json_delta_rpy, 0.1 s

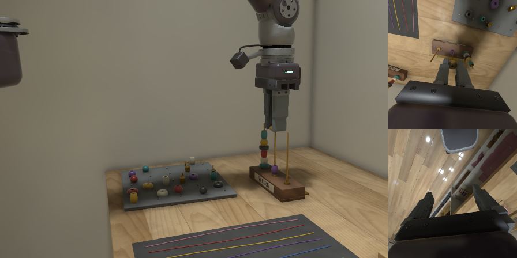R 326 -126 221, 0 0 -100, 0 100 0, 94. L 380 578 138, -1 -1 -100, -70 71 0, 20. Base. Camera 590 -124 291, -49 85 -21, 87 49 -4

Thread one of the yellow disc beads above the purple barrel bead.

{"left": {"position": {"x": 0.2, "y": 0.3, "z": -8.5}, "grip": 0.00}}
